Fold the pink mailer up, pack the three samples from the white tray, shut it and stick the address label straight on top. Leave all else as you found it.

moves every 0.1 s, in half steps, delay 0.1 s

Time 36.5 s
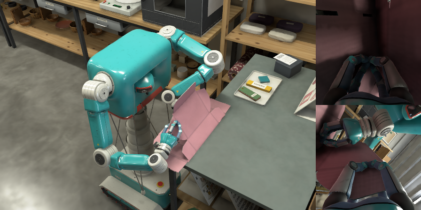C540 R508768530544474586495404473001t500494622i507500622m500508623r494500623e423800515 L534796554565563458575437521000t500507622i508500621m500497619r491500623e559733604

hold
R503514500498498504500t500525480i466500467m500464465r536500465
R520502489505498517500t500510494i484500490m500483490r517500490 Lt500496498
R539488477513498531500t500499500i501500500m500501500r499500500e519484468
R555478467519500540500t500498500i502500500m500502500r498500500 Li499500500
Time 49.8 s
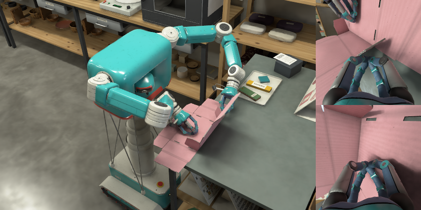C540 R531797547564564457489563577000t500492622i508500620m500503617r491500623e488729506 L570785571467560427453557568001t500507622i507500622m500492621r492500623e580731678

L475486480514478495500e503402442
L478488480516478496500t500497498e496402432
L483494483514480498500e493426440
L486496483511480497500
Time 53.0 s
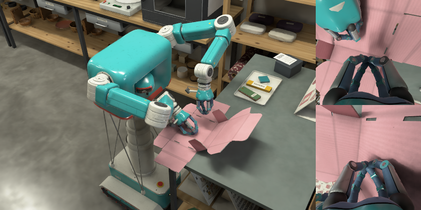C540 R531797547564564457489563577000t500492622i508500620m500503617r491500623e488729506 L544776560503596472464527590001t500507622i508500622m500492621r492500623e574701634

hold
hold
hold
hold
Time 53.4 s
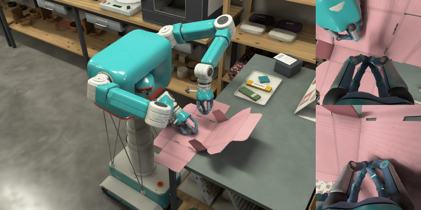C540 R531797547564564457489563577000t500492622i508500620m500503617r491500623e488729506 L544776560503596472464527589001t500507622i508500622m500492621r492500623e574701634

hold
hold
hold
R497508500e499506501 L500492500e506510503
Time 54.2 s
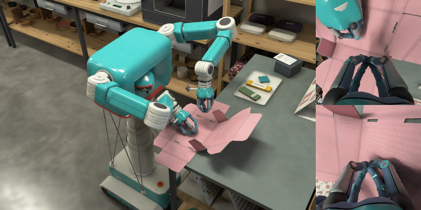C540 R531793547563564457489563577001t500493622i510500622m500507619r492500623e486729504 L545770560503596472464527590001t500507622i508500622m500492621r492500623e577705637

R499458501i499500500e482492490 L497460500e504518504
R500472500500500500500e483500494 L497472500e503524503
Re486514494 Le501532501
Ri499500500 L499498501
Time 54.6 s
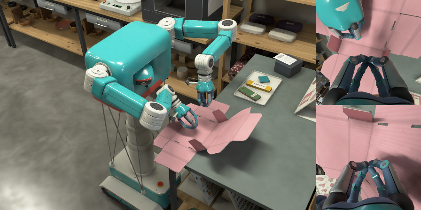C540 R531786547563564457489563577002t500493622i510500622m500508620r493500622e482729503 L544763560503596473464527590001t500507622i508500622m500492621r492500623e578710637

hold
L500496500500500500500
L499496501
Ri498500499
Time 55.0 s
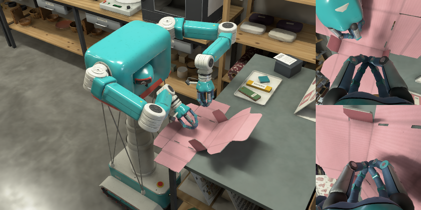C540 R531786546563564456489563577002t500493622i510500622m500508620r493500622e482729503 L545763560503596473464527590001t500507622i508500622m500492621r492500623e578711637

hold
B493500500
B478500500
Rr506500497 B465500500
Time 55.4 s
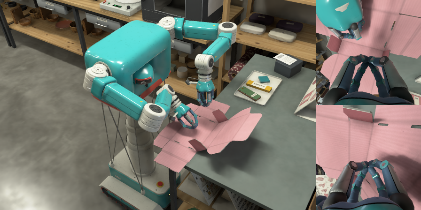C540 R530786548563565457488563577002t500493622i509500622m500508620r493500622e479729505 L544763561503596473464526590001t500507622i508500622m500492621r492500623e574711640

B460500498
B463500498
B473501498
hold
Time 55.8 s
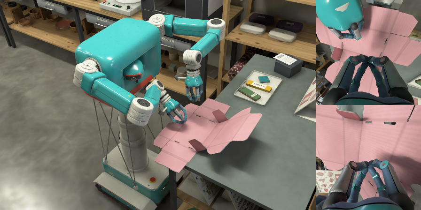C540 R516786558563564457488563577002t500493622i509500622m500508620r493500622e467729514 L530763571503596473464527589001t500507622i508500622m500492621r492500623e562711649

hold
hold
hold
hold
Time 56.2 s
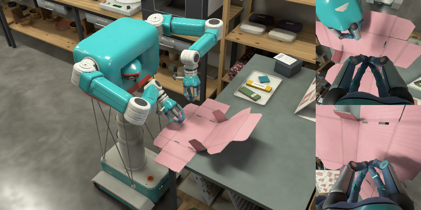C540 R515786558563564457489563577002t500493622i509500622m500508620r493500622e466729514 L529763571503596473464526590001t500507622i508500622m500492621r492500623e562711649

hold
hold
hold
Rt500502499
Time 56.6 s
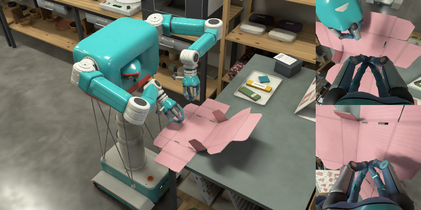C540 R515786558563564457489563577002t500493622i509500622m500508620r493500622e466729514 L529763571503596473464527590001t500507622i508500622m500492621r492500623e562711649

Rr505500497
B500500500
hold
Rt500501498
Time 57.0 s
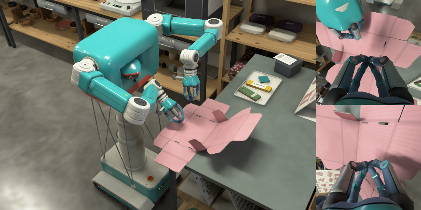C540 R515786558563564456489563577002t500493622i509500622m500508620r493500622e466729514 L529763571503596473464527590001t500507622i508500622m500492621r492500623e562711649

hold
hold
hold
hold
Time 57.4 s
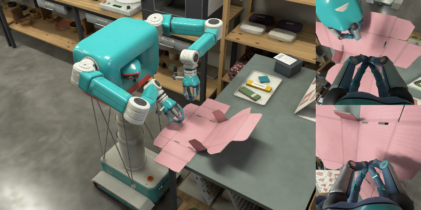C540 R515786558563564456489563577002t500492621i509500622m500508620r493500622e466729514 L529763571503596473464527590001t500507622i508500622m500492621r492500623e562711649

hold
R509498489521510505500 L497498508500524489500r504500498
R519498476542522510500 L495500515500548480500t500503499i503500500m500497500r499500499
R523500469551528513500 L494502517502556476500t500511500i512500501m500488501r490500500
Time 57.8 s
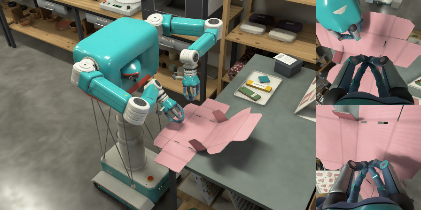C540 R516786557559570460492554584002t500492621i509500622m500508620r493500622e462730510 L528763573505596472477528593001t500507622i508500622m500492621r492500623e562710650

R525500471549530514500 L494502520503556475500t500515500i517500501m500483501r485500500
R523498472546530514500 L494500520505556476500t500512501m500486501
R522498471545532515500 L495500518505556476500i508500501m500492501
R523498469543534519500 L494500517505556476500i502500501
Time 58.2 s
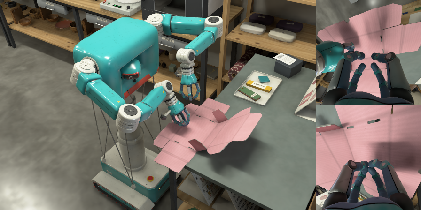C540 R521787551546585475506525597002t500492621i509500622m500508620r493500622e457732505 L527764576510595472517527595028t500520622i522500623m500479622r481500623e562708651

R525500471542534521500 L495502518506554475500m500500501r499500500
R523500472539534521500 L495502518506554475500i499500500
R523500472538536525500 L492502518509554475500m500501500
R526498472536536526500 L492500518509554475500i499500499
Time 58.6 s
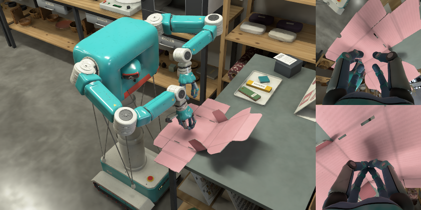C540 R526788545528596495530496595002t500492621i509500622m500508620r493500622e454734503 L527765580516594470558516580033t500522623i524500624m500476623r477500623e562706652

R525502474530534526500 L495500518509554475500t500499500i499500500m500501500e497478500
R522524476521522519500 L495500518512554475500i499500500r501500500
R522542482511512509500 L492502518512554475500
R513542490 L492502518512554475500i499500500m500501500
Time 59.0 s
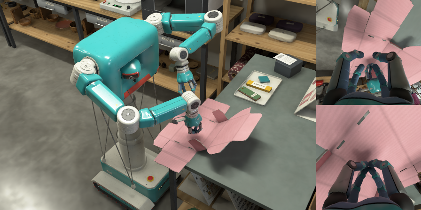C540 R531790539511599513553483583002t500492621i509500622m500508620r493500622e457735507 L526765583521593470587496550031t500522623i523500623m500477623r477500623e562701652

R503530497 L492502518512552475500
R500524500 L484510512512544478500
R499520501 L473520504510536482500
R499520501t500513493i481500488m500482489r521500486 L458534493507526487500
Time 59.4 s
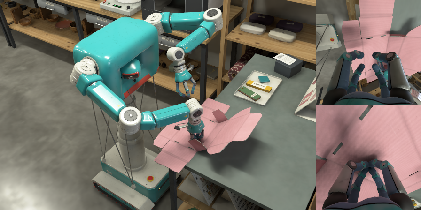C540 R533797538510598515555482581002t500493621i509500621m500509620r494500621e458739509 L524767587527591469596477513030t500521623i522500623m500478623r478500623e561699650

Rt500524482i467500471m500468472r534500469 L445548483504514493500
R496518501t500528475i463500459m500463461r539500457 L436558476
Rt500527476i464500461m500464463r538500458 L436562473
R494518503500500503500r538500459 L450572476499500499500
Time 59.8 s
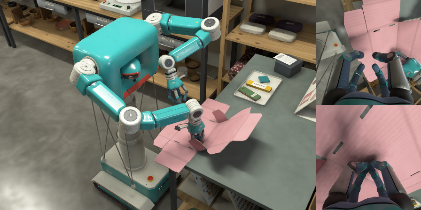C540 R533798537511598514555482582000t500495620i505500620m500505619r495500620e458739509 L511779583528591469595470500030t500521623i522500623m500478623r478500623e554710631

L468578481
Ri464500461m500464462 L485572487496500498500
L496558493493500496500
Rt500527477i463500461 L506536494485502487500
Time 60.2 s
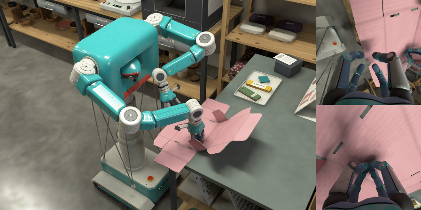C540 R533798537511598514555482582000t500496619i505500620m500505619r495500620e458739510 L505794579529590468595469500030t500521623i522500623m500478623r478500623e550720626

L514516492478500480500
L517504489475500480500
Ri463500460m500463462 L519494488476500481500
L514476492485500487500
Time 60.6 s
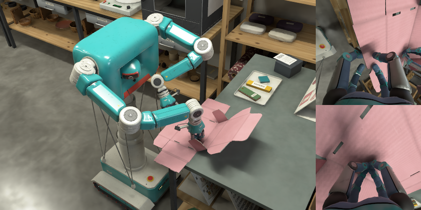C540 R533798537511598514555482582000t500496620i505500620m500505619r495500620e458739510 L508799577540580456590458505030t500521623i522500623m500478623r478500623e547726624

L510460493494500494500e504470496
R494518503t500527476m500463461 L514452492i498500499
L517450489501500501500
L523450484504500504500i495500499
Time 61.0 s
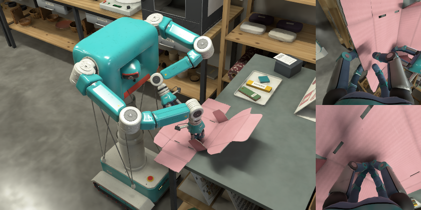C540 R533797537511598514555482582000t500496620i505500620m500505620r495500621e459739510 L510791576544575451588453508030t500521623i525500624m500478623r478500623e549720624

L527452479507500504500i494500498
L533458477507500504500i493500498
L537464473508500506500i492500497
L542474471510500507500i491500497
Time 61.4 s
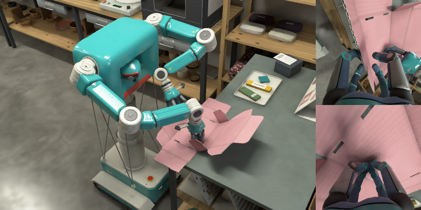C540 R534797537511598514555482582000t500496620i505500620m500505620r495500621e459739510 L515784572542578453590456507030t500521623i526500624m500478623r478500623e551713627

L543482470511500509500i490500497
L545494469511500509500i489500496
L545504469512500510500
Rr539500458 L540516470512502513500i491500497
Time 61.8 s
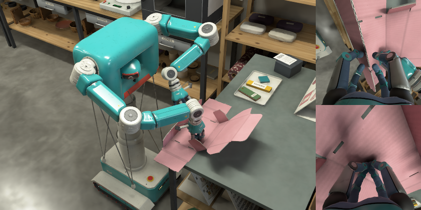C540 R534797537511598514555482582000t500496620i505500620m500505620r495500621e459739510 L524782566536585461593462503030t500521623i522500623m500478623r478500623e554708632

L533518477511502512500i493500498
L503504497501500501500
L473484518490500493500i497500500
L455482529486502488500i500500501
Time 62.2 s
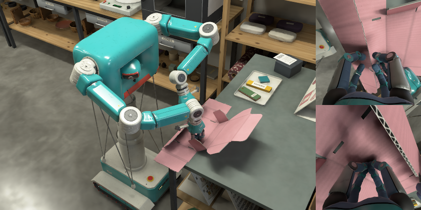C540 R534797537511598514555482582000t500496620i505500620m500505620r495500621e458739510 L527783564532588464594466502030t500521623i516500621m500478623r478500623e554708632

L454488533488500490500i501500501e493496487
L454494533490504493500i503500501e492498486
L458494537496510496500i504500501e497500494
Re499504501 L466484543504522502500i504500501
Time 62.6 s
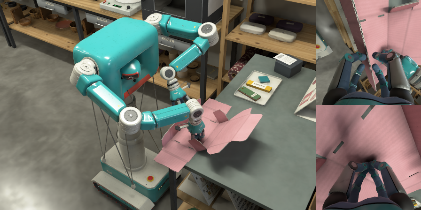C540 R534797537511598514555482582000t500496620i505500620m500505620r495500621e459739510 L519781570537582457592460503030t500521623i517500622m500478623r478500623e553708630

L476474545508532506500i504500501
L488478528507524504500
hold
hold
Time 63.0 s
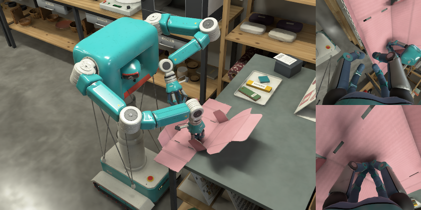C540 R534797537511598514555482582000t500496620i505500620m500505620r495500621e459738509 L513778578528584454591462485030t500521623i521500623m500478623r478500623e555703635

hold
L507498510491480517500t500497500i496500500m500505500r504500500
L514498520482462534500t500496500i495500500r505500500
L516498526478456540500i495500500m500505500
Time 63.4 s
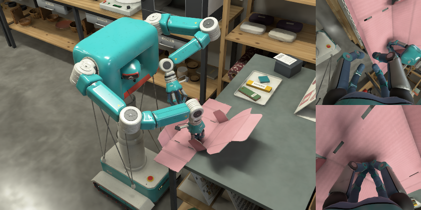C540 R534797537511598514555482582000t500496620i505500620m500505620r495500621e459738509 L513778579526585454594466491029t500521623i521500623m500479623r479500623e557704637

L515496524479454542500t500496501i495500500m500506500r505500500
L515496522482454542500t500496501i495500500m500506500r505500500
L515498522482456542500t500495500i495500500m500506500r505500500
L516498523483456543500t500494500i495500500m500506500r505500500
